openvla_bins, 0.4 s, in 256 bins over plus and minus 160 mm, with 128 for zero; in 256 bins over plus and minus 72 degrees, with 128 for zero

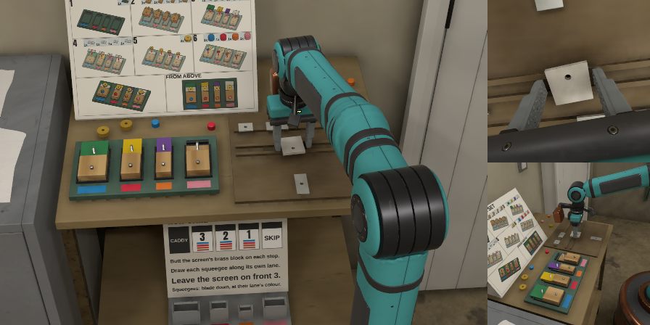R 107 -43 1757, 1 73 69, -99 11 -11, 57. Camera 1211, -1 -73 -69

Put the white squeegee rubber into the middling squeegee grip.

128 129 129 128 128 128 132
